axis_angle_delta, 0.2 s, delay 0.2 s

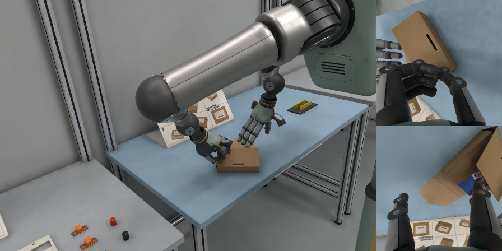R 383 4 84, 27 7 -96, -2 100 7, 126, tips 0 -76 145, 23 78 146, 0 74 147, -23 74 147. L 397 189 59, -3 -58 -81, 4 81 -58, 0, tips 0 -8 140, 23 -11 108, 0 -12 109, -23 -11 109. Base. Camera -286 848 649, 72 -55 -42, -64 -77 -9

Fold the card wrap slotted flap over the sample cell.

right position: -4.7 -2.4 -2.0; rotation: 0.07 -0.98 0.19 4.4; thumb: 0.0 0.0 0.0; index: 0.0 0.6 -0.8; middle: 0.0 -0.1 0.0; ring: 0.0 0.1 0.0
left position: 0.1 0.1 -0.8; rotation: 0.82 0.24 0.51 0.5; gripper: 0.6; thumb: 0.0 2.1 1.0; index: 0.0 0.0 0.0; middle: 0.0 -0.1 0.0; ring: 0.0 0.0 -0.1
base: 0.0 0.0 0.0
